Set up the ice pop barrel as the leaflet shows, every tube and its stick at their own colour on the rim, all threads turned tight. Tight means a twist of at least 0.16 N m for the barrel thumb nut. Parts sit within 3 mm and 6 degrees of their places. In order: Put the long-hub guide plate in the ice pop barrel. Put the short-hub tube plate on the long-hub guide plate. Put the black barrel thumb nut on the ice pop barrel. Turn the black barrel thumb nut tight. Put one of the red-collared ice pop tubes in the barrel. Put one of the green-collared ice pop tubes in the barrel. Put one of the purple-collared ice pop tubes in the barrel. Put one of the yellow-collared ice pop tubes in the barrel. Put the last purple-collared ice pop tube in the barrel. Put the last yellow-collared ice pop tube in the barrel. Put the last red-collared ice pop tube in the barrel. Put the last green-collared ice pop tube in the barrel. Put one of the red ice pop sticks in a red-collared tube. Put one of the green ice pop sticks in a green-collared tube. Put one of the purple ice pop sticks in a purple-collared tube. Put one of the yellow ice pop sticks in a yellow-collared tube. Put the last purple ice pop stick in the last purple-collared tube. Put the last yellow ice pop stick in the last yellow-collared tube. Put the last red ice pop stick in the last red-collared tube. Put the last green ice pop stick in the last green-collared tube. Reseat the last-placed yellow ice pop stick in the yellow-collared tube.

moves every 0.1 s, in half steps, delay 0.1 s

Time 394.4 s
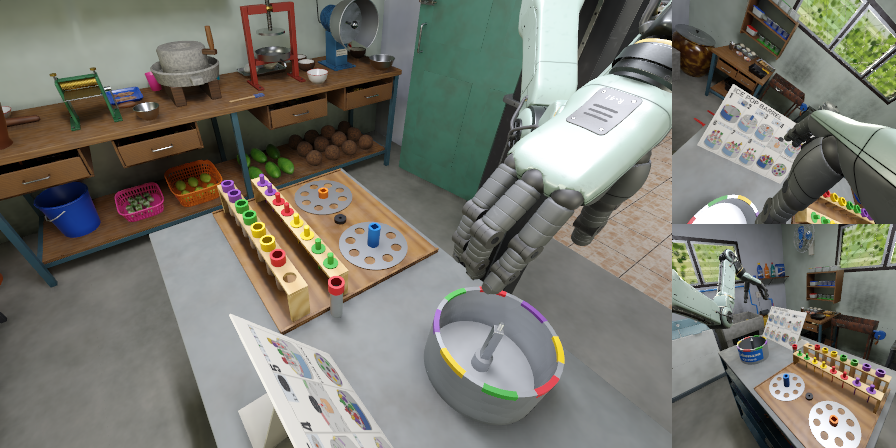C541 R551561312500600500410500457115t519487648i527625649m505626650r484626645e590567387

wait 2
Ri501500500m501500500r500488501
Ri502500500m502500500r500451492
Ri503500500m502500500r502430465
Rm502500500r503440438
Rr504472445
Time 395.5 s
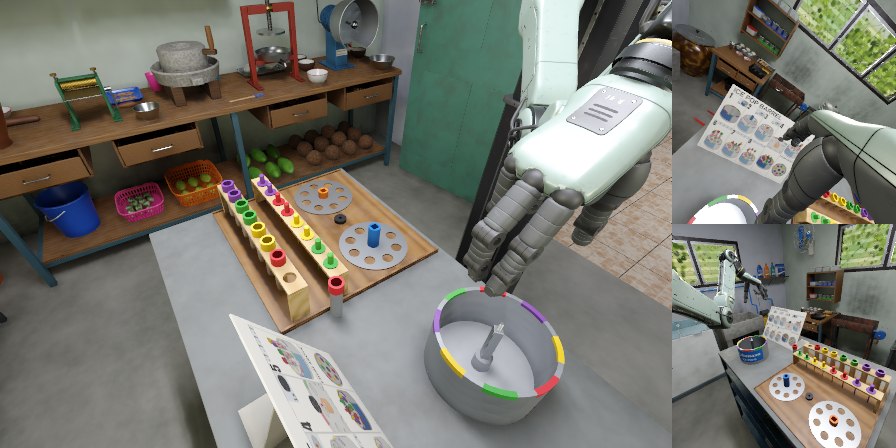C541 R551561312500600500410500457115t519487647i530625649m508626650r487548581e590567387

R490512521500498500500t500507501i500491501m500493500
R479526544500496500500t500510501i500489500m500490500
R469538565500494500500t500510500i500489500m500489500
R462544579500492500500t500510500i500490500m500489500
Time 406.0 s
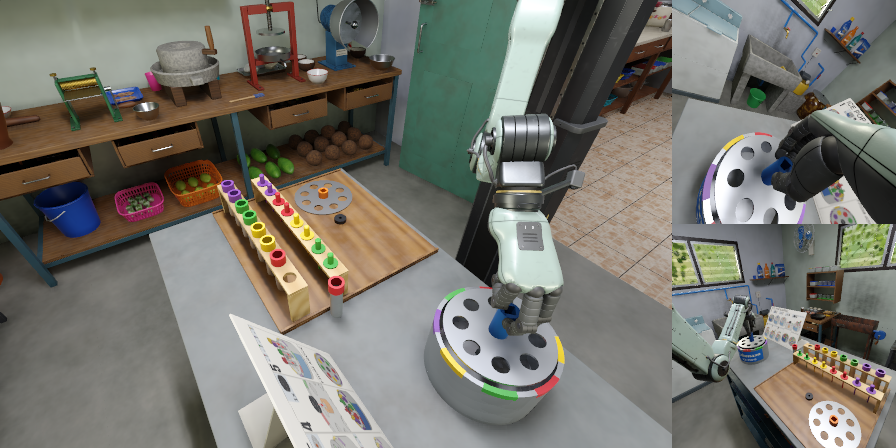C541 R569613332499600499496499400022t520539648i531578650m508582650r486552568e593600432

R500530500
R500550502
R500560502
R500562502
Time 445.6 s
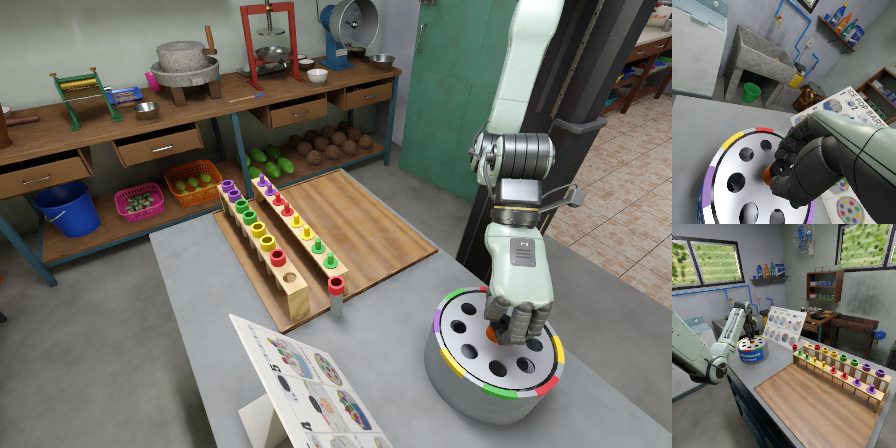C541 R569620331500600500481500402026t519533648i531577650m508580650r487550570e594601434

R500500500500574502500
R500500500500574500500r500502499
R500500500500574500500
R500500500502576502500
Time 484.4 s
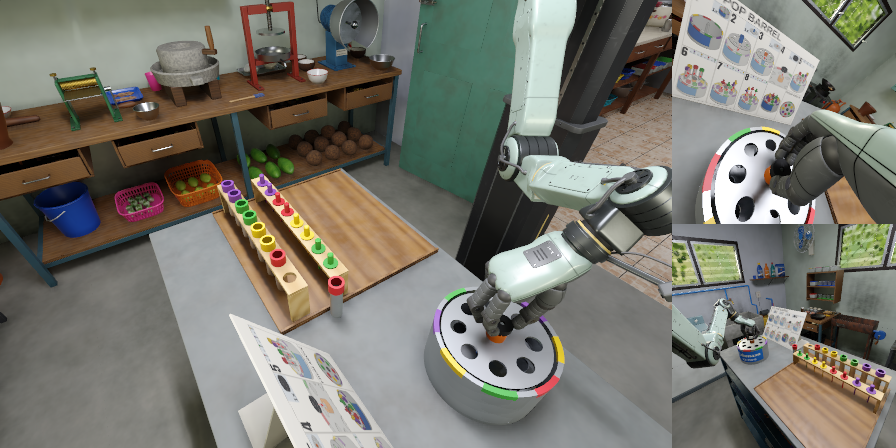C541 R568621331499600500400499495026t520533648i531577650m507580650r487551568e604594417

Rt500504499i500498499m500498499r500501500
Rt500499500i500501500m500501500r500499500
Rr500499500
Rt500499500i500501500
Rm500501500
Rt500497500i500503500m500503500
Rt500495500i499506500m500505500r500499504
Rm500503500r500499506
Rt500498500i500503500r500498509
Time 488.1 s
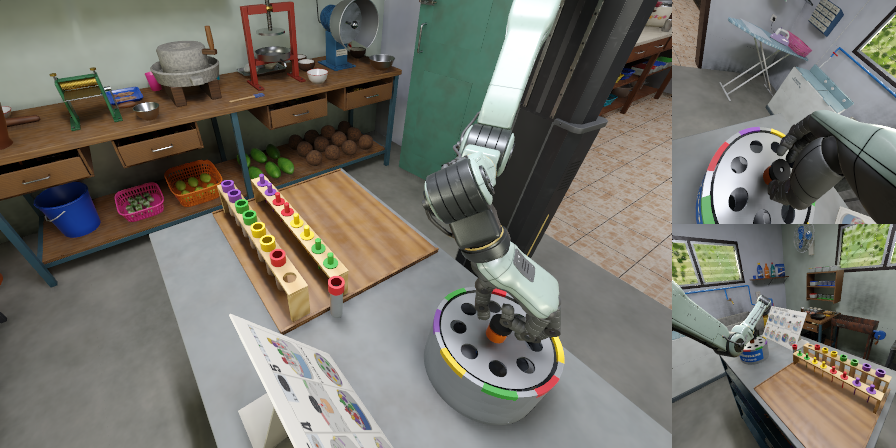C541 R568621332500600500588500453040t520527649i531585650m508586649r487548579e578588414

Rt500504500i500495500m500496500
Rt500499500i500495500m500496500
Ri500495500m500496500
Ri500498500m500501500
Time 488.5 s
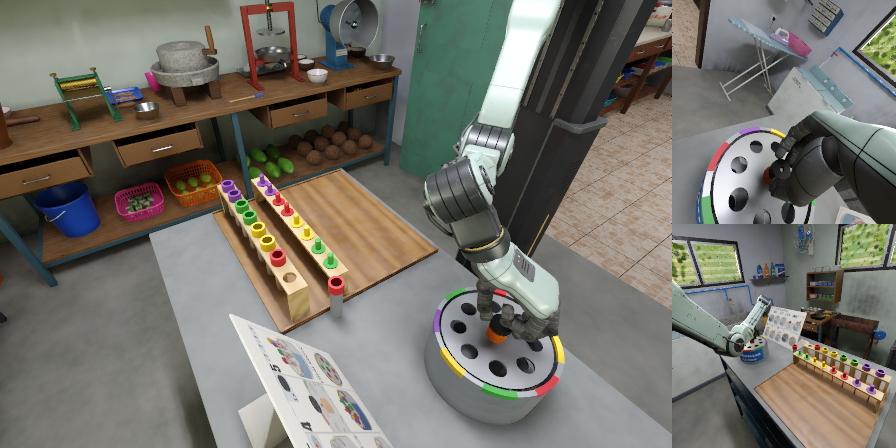C541 R568620332500600500588500452031t520530649i531579650m508581650r487548579e578588414

Rt501511498i499496499m500497499r500500499
Rt501520495i499492497m499492497r500500496
Rt502523494i498490497m499490497
R500500500500504500500t501516496i499492497m499493497r500500496
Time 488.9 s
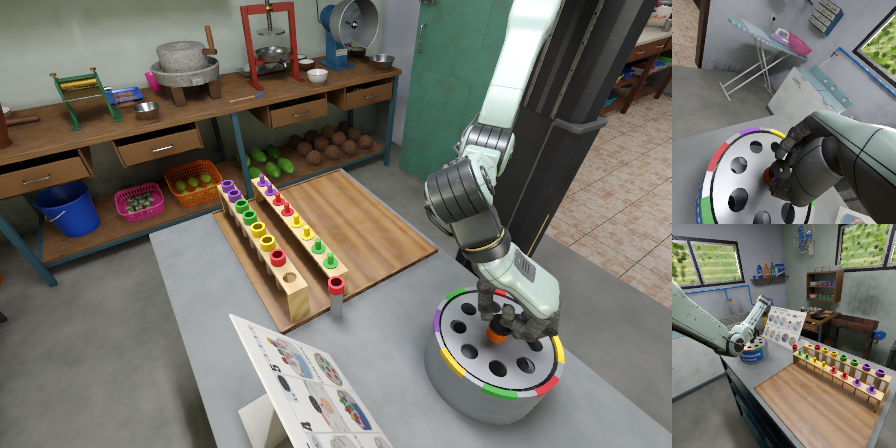C541 R568621332500600500588500452028t520532648i531577650m508580649r487548578e578588414

R500500500500520500500t501516496i499491497m500492497r500500497
R500500500500538500500r500500497
R500498500500556502500r500501497
R500500500500568502500t502517496r500501497
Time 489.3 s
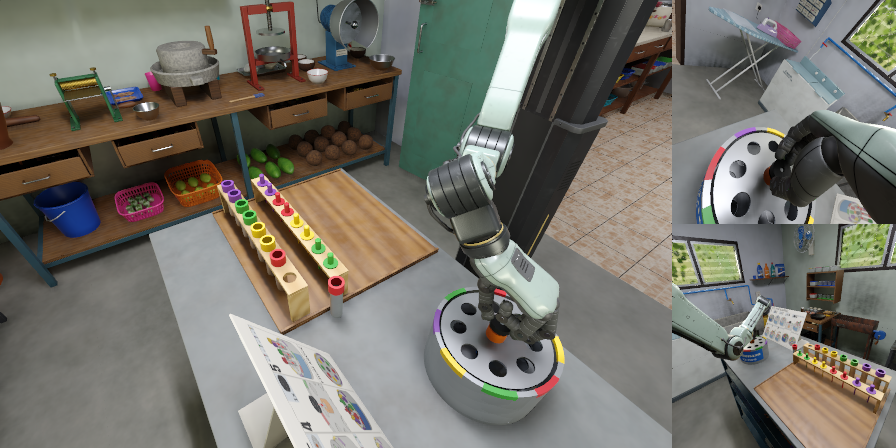C541 R568621332500600500580500440027t519532648i531577649m508580649r487548573e580590417

R502500500500572500500t502520495i498490498m500491497r500501497
R500500500500574500500t503522494i498489497m499489497r500501497
R500500500500574500500t504524493i498488497m499488496
R502500500498572502500i498488496r500501498
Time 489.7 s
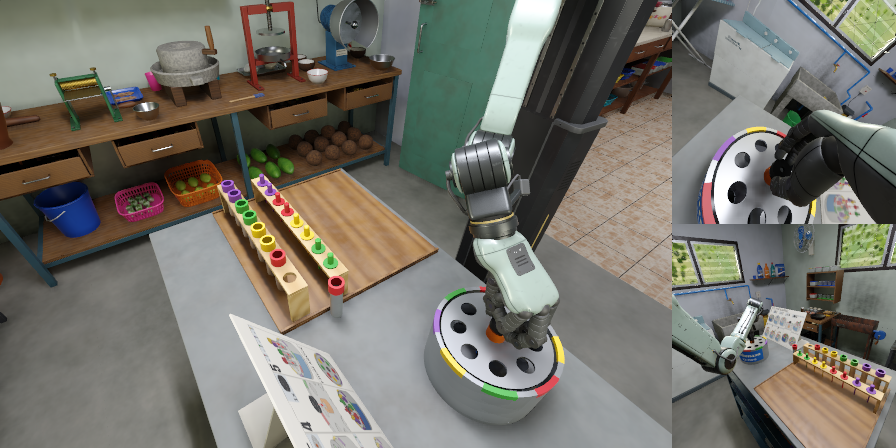C541 R568621331500600501536501407027t519533648i531577650m508580649r487550570e587597428

R500500500500572502500r500502499
R500500500500574500500
R500500500500572502500
R500500500500570502500
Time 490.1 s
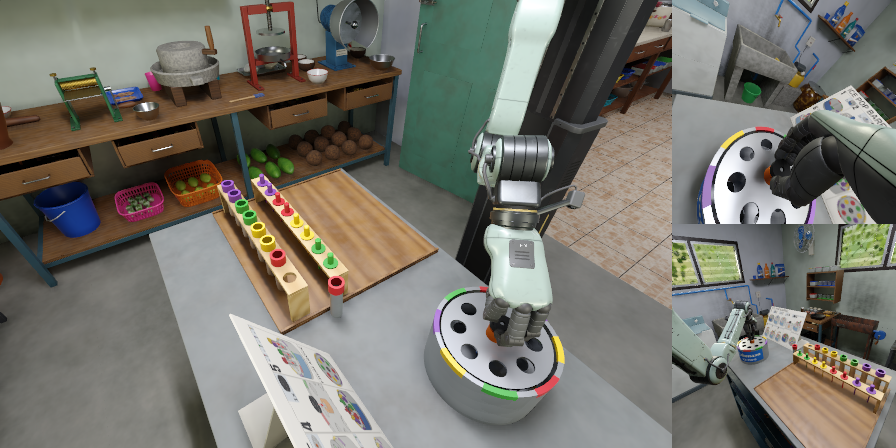C541 R568620331501600500480500402026t519533648i531577650m508580649r487552568e595601434

R500500500500572502500
R500500500500574502500
R500500500502574500500
R500500500502574500500
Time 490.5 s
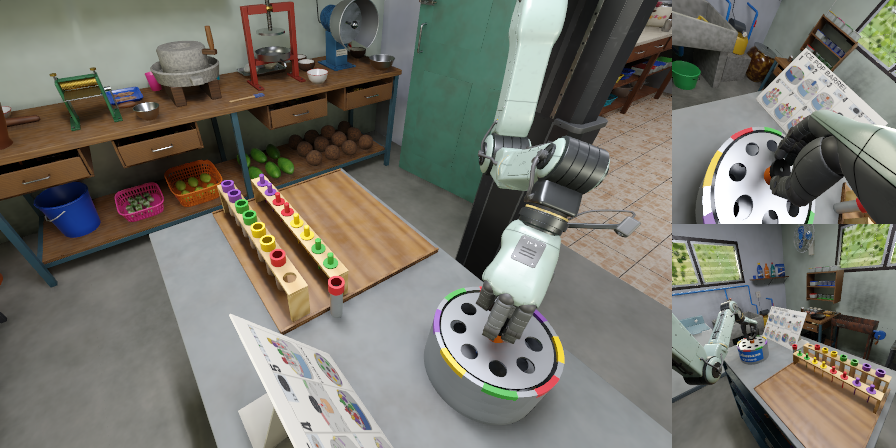C541 R568620331500600499431500427026t519533648i531577650m508580649r487552568e600601432

R500500500502572500500
R500500500500570502500
R498500502500558502500
R498498502502542500500t509523493
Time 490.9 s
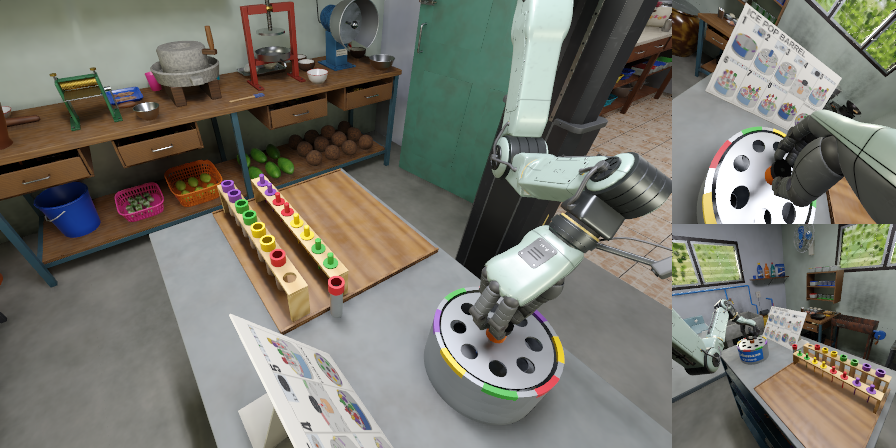C541 R568621330500600499403500474025t515533648i532576649m508580650r487552568e603597422

R498498504502524500500
hold
Rt511523493m500487495
hold
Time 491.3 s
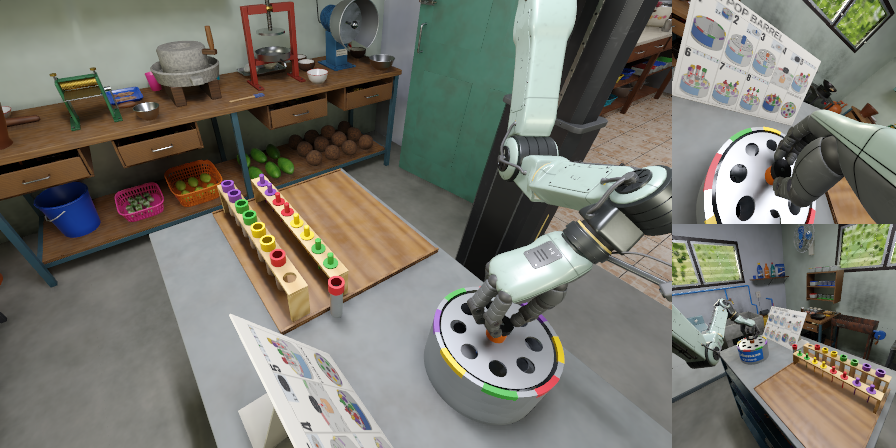C541 R568621330500600500400500494025t515534648i532575649m508580650r487552568e604594417

hold
Rt512523493
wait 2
Rt506512498i498494499m499493498
Rt499500500i499500500m500499500
Ri500501500m500501500
R500500502t501500500
Rt501500500i500500499m500501500
Rt501499500i500501500m500501500
Rt501498500i500501500m500502500
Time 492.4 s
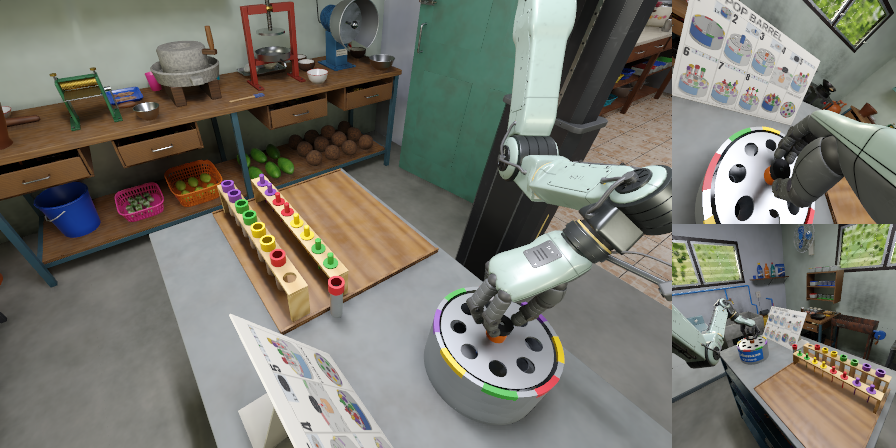C541 R568620331500600500400500494030t515531648i532578649m509582650r487552568e604594417

Ri500501500
Rm500501500
Rm500499500
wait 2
R500488500t500497500i500504500m500502500r500499502
R500476500t502494500i499509500m500506500r500498506
R500470500t503493500i499510500m500508500r500497508
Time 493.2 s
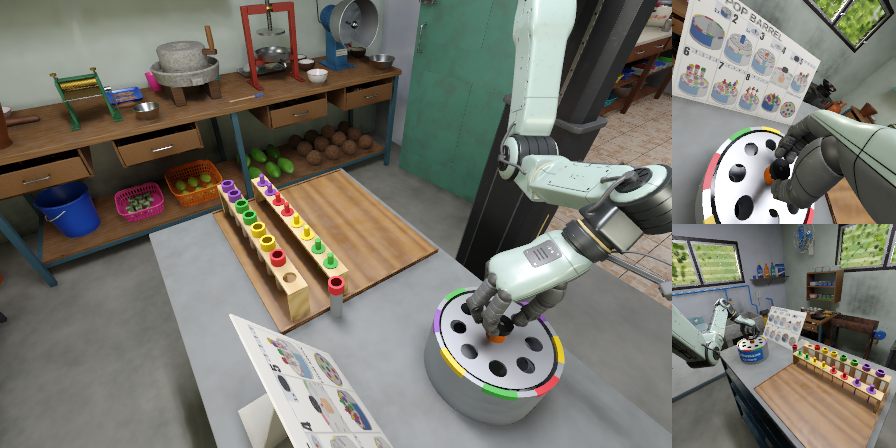C541 R568620331500600500400500494033t515529648i532580650m509583650r487552568e604594417

R500474502r500498508
R500484500t502497500m499503500r500499506
hold
hold
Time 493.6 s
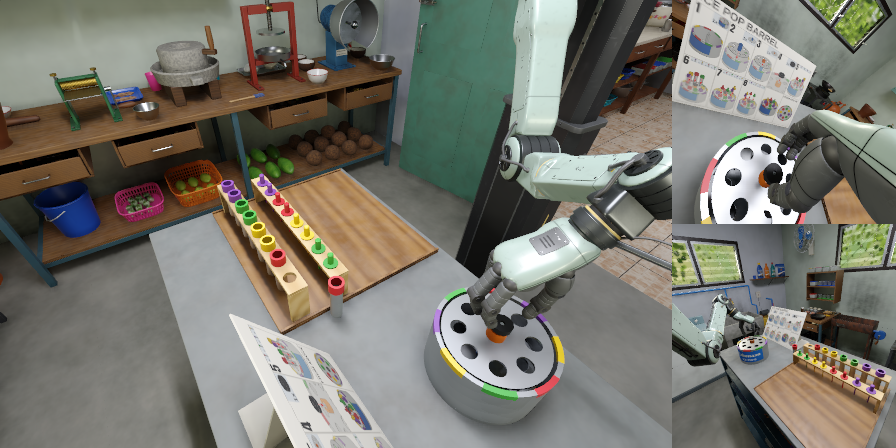C541 R568614331500600500400500494049t518522648i531590650m509591650r487549578e604593415

Rr500500501
Ri499501500
Rt500496501i498506502m500495498
Rt500486502i495517502m499477485
Rt501477502i493526501m499467465
Rt501474499i493523498m500469448
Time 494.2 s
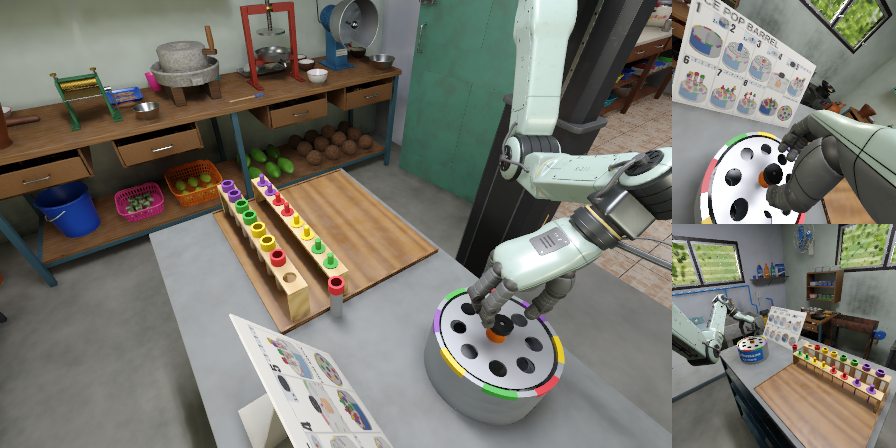C541 R568614331500600500400500494054t519517649i529598651m508583646r487549580e604593415

Rt501479497i493517496m501484462
Rt500488497m501497478
Rm500500491
hold
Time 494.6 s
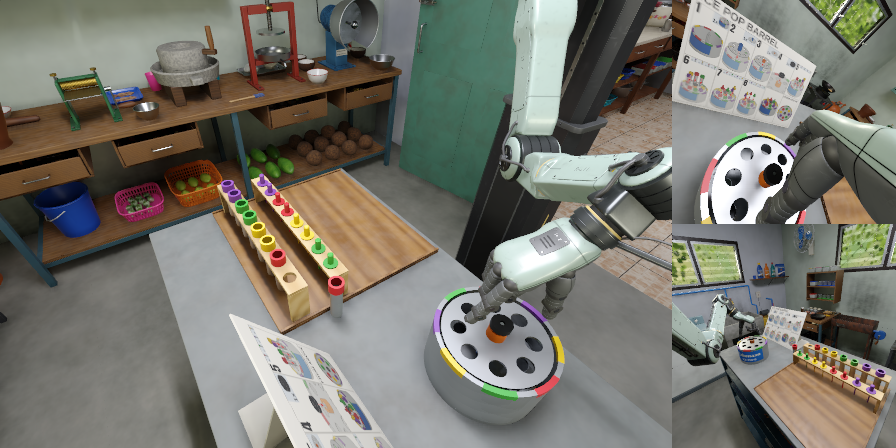C541 R568614331500600500400500494078t520489648i520619650m508552595r487549580e604593415

Rt500503501i500501500
R492500505500496500500t500508501i500498500
R479500510500492500500t500511501i500494500
R453500520500488500500t500511500i500491500
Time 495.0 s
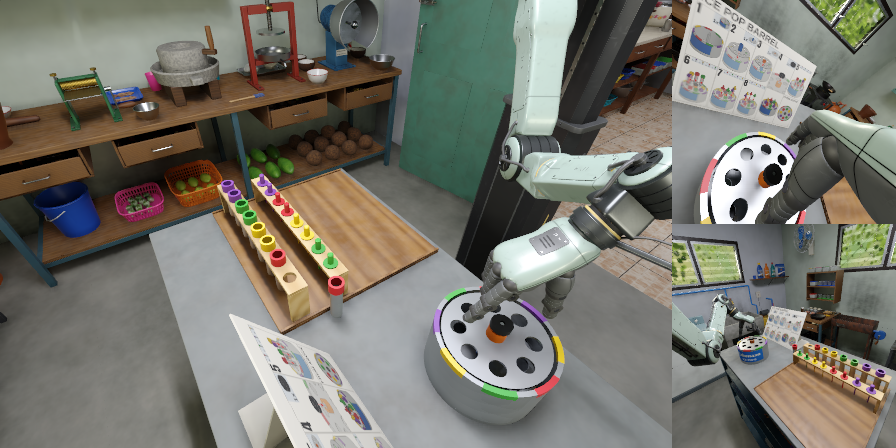C541 R568614331500600500400500493076t520491648i520620650m507553590r487549580e603593415

R428498529500480500500t500510500i500490500
R414500536500474498500t500511500i500490500
R407500539500472500500t500511500i500490500
R407500541498472500500t500511500i500490500
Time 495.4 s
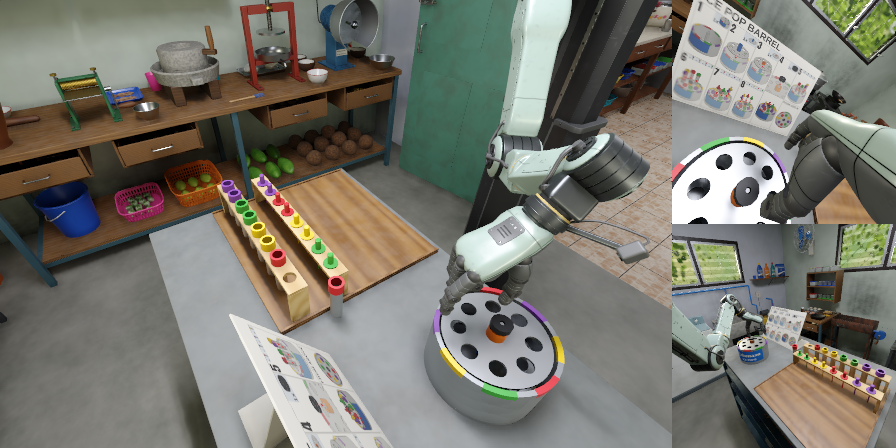C541 R554614337501600500402501478056t520505649i520607650m507553590r487549580e598597422

R409500541498472500500t500510500i500489500
R407500539498472502500t500510500i500490500
R407500539500472502500t500502500i500497500
R407502539500472500500t501511499i501489499m500500497r500500497
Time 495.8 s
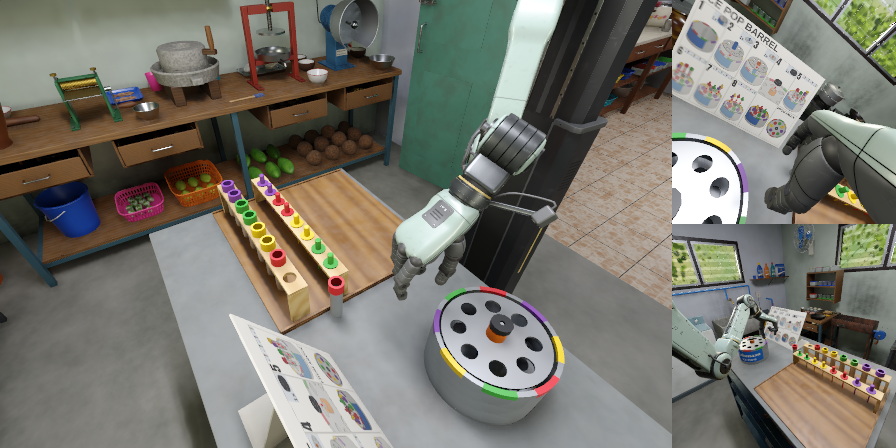C541 R533614346500600500410500457036t520518649i520594650m507553590r487549580e590599431

R407504539498472500500t500499500i500498500m501500500r500499500
R409510539498474500500t499499500m500500501r500500501
R409518539500474502500t499498500i499503500
R422532534500478502500
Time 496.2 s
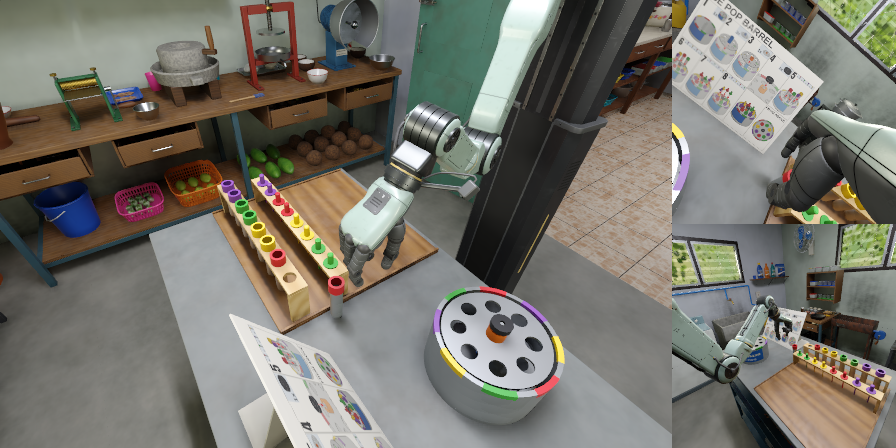C541 R512616355501600500421501438031t520521649i520589650m508552589r487548579e581599436

R442544526498482500500
R467540515498490500500
R488528505
R500516500500500502500
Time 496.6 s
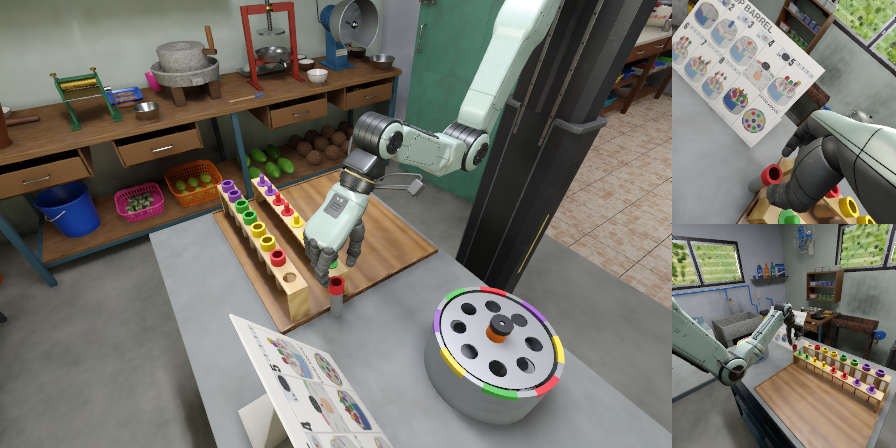C541 R499624361501600500431500428031t519521648i520590650m508553590r487549580e576598439

R502506500
hold
hold
R502512500t500502500i499498500
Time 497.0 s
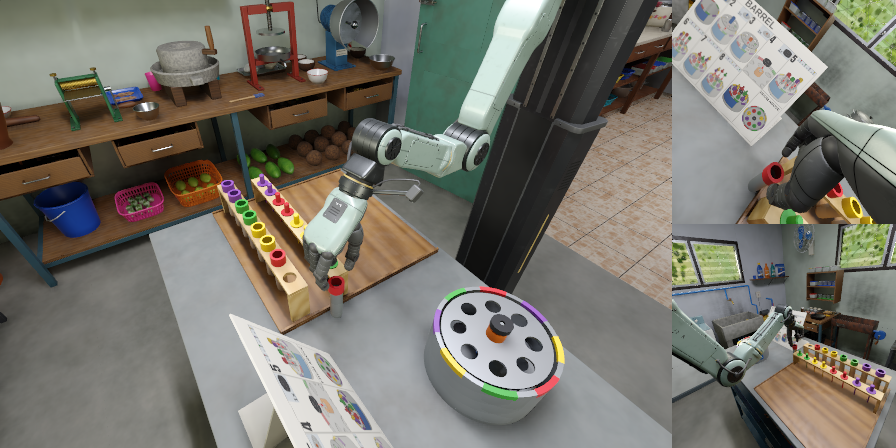C541 R499626361500600500431500428031t519521648i520590650m508553590r487549580e576599440

R502522498t500505500i499495500
R502524500t500505500i500495500
R500518500t500504500i500495500
R500512500t500504500i501495500
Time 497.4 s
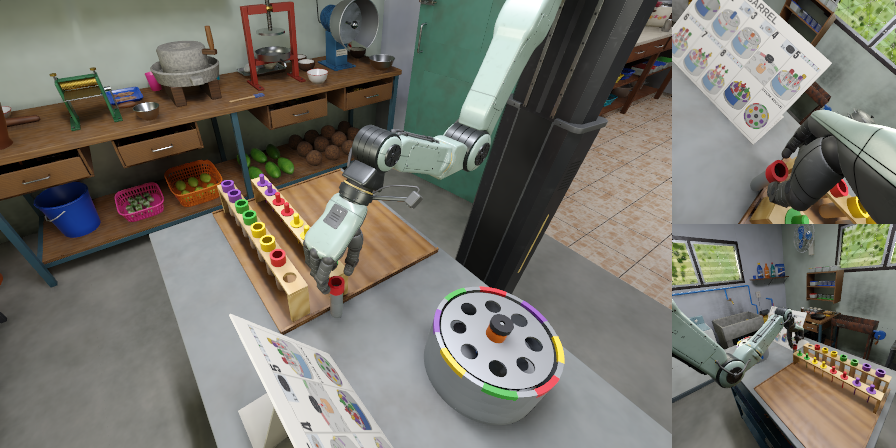C541 R499629361500600500431500428025t519525648i519587650m508552590r487549580e577599440

R500506500i500495500
Rt500503500i500495500
Rt500504500i500495500
Ri501495500
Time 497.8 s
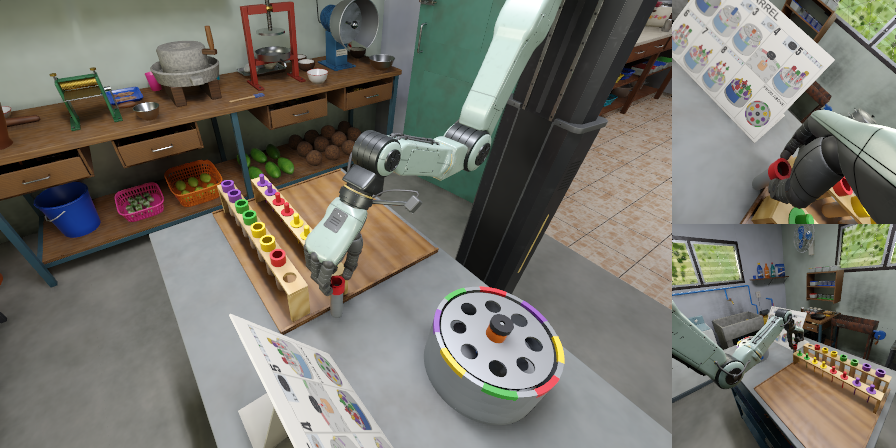C541 R499631361500600500431500428019t520529649i520582650m508552590r487549580e578599441

Rt500501500i500497500
Rt500502499i500496499m500500499r500500499
R500490500t501507499i501493498m500500496r500500496e500490500
R500474500i501493498e500472500
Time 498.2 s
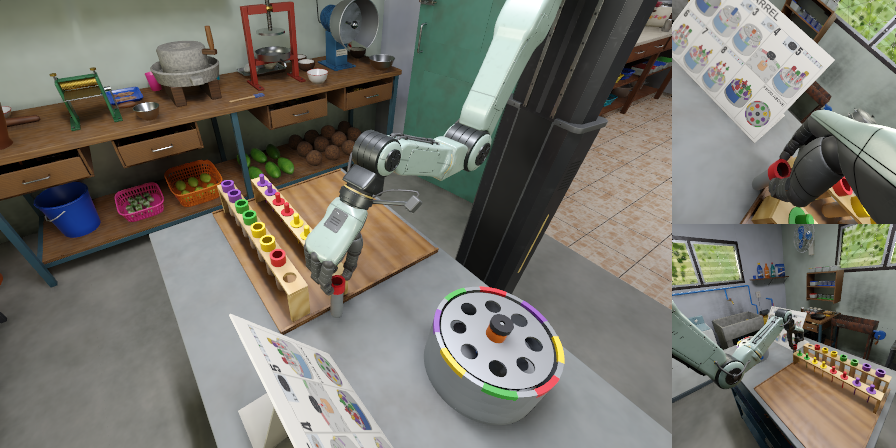C541 R499631361500600500431500428017t520530649i520579650m508552590r487549580e578599441

R498460500t501509498i501493498m500500496r500500496e498460500
R500456500i501492498m500500496r500500497e498458498
R500460500m500500496r500500497e500460500
R500472500m500500496r500500497e500470500
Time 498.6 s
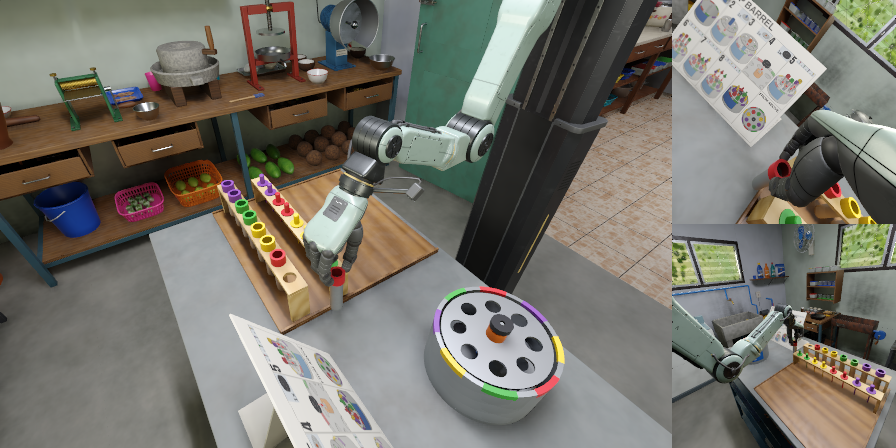C541 R499623361500600500431500428015t520531648i521579650m508553584r487549575e578592441

Rt500509498i501491498m500500496r500501497
Rm500500496r500501497
Rm500500497r500501497
Rm500501497r500501497
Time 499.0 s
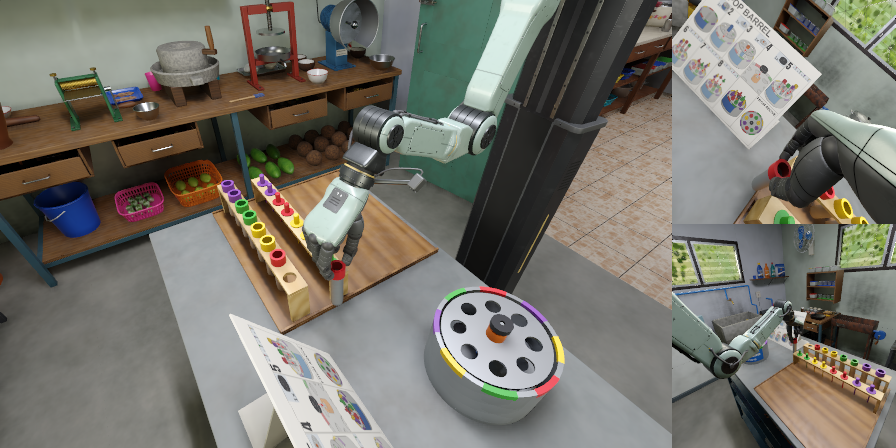C541 R499620361500600500431500428015t519531648i521578650m508553579r487550571e578588441

Ri501490498
R500494500m500501498r500501498
R500478500t501510498r500501499
R500456500
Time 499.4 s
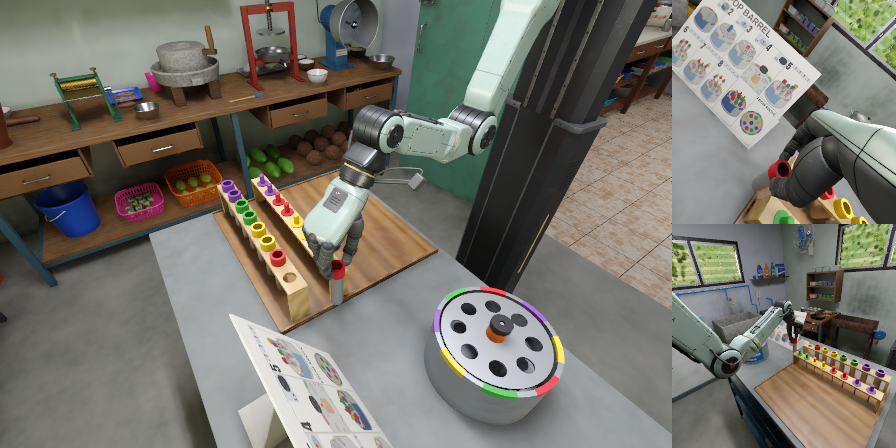C541 R499620361500600500431500428016t519531648i520578650m508554576r487551568e578588441

R500428500
R506408498502498500500
R524402494502490498500t502510498
R545418489504482498500
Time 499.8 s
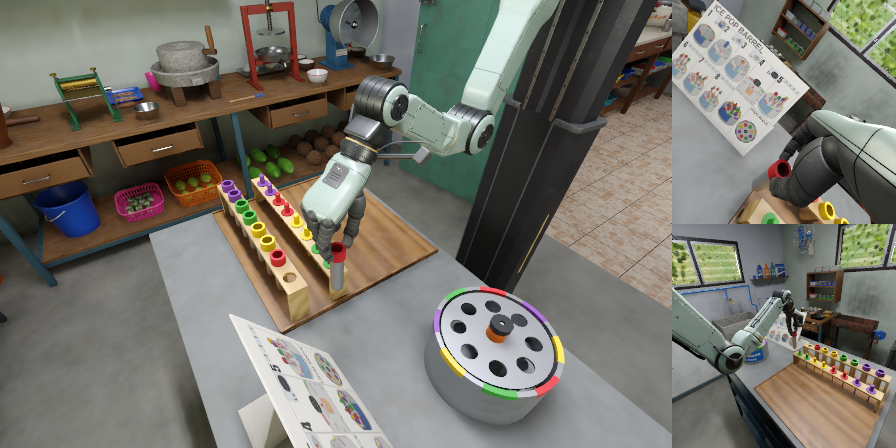C541 R499605361500600500431500428016t519531648i520578650m508554576r487551567e574586437

R567452483506472498500
R583484478506466498500
R588500475506464496500
R591506477506464496500
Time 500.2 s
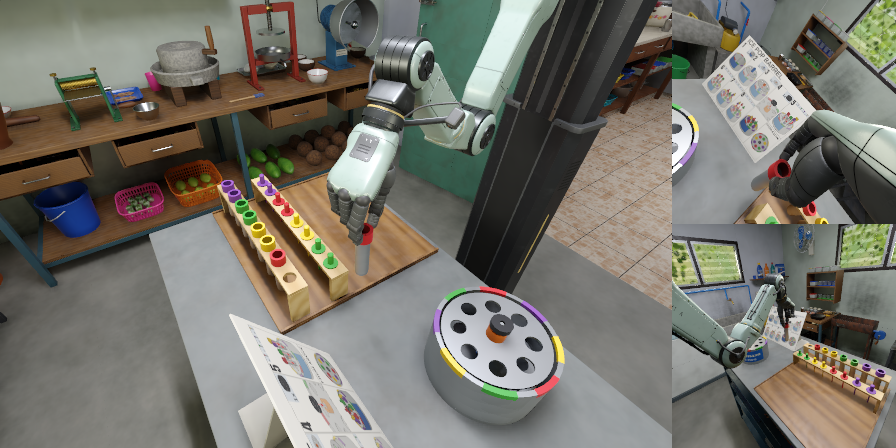C541 R513593357500600503446502416016t520531648i520578650m508554576r487551567e574585434

R589508477506464494500
R589506477506464494500
R589506477506464494500
R590506475504464494500
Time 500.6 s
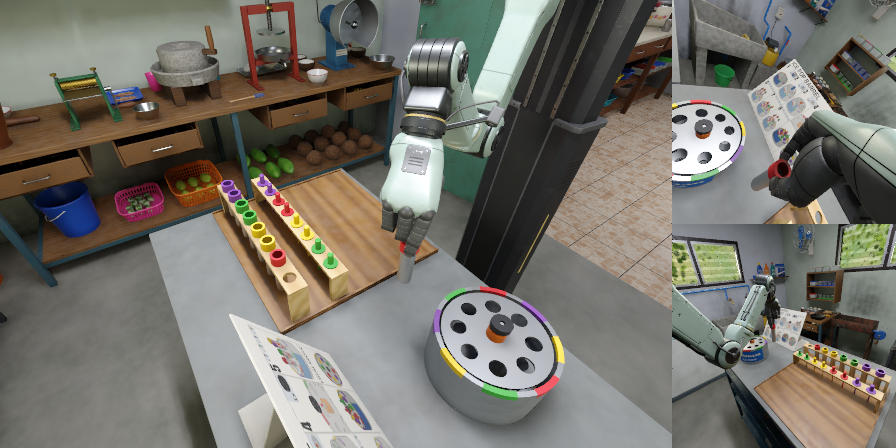C541 R532594352501600507470507405016t520531648i520578650m508554576r487551567e579586432

R590506475504464494500
R589506477506464494500
R587506477505464492500
R587508477503464492500
